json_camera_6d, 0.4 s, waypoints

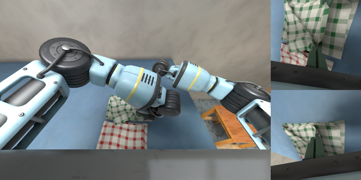R 20 29 545, -48 63 61, 88 33 35, 2. L 19 124 471, -46 38 80, 88 32 35, 3. Base. Head 0 52. Camera 1306, 0 -62 -78
{"right": {"position": [0.020, 0.029, 0.545], "rotation": [-0.017, -0.698, 0.716, 0.876, 0.334, 0.347], "gripper": 0.002}, "left": {"position": [0.019, 0.124, 0.471], "rotation": [0.126, -0.866, 0.484, 0.878, 0.325, 0.351], "gripper": 0.003}, "base": [0.000, 0.000, 0.000], "head": [-0.001, 0.902]}

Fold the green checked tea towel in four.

{"right": {"position": [0.051, 0.049, 0.567], "rotation": [-0.007, -0.697, 0.717, 0.884, 0.330, 0.330], "gripper": 0.000}, "left": {"position": [0.050, 0.143, 0.493], "rotation": [0.130, -0.867, 0.481, 0.888, 0.318, 0.333], "gripper": 0.005}, "base": [0.000, 0.000, 0.000], "head": [-0.003, 0.900]}
